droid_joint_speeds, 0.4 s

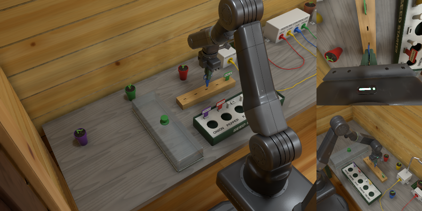R joints 8 46 82 0 52 84, 577 -140 121, 1 0 -100, -100 3 -1, 2. Torso joints 470. Base. Camera -254 555 1077, 61 -31 -73, -51 -86 -6

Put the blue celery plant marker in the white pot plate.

[0.30, -0.25, 0.12, 0.00, 0.12, -0.33, 1.00, 0.000, 0.000, 0.000, 0.000]
